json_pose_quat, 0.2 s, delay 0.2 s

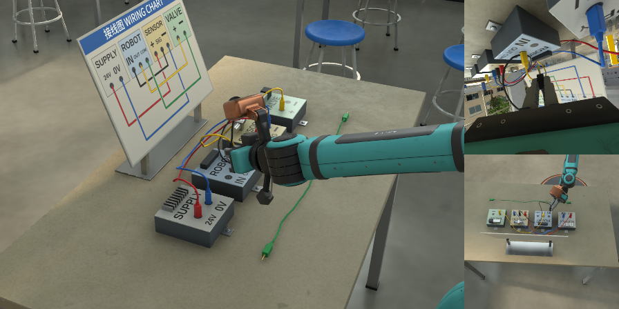R 534 -127 126, 77 -48 -42, 53 85 0, 12. Camera 40 865 835, 38 -75 -54, -89 -45 1
{"arm": {"position": [0.534, -0.127, 0.126], "rotation": [0.518, 0.232, 0.810, -0.149], "gripper": 0.012}}

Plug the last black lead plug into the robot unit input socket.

{"arm": {"position": [0.536, -0.128, 0.118], "rotation": [0.519, 0.231, 0.809, -0.149], "gripper": 0.000}}
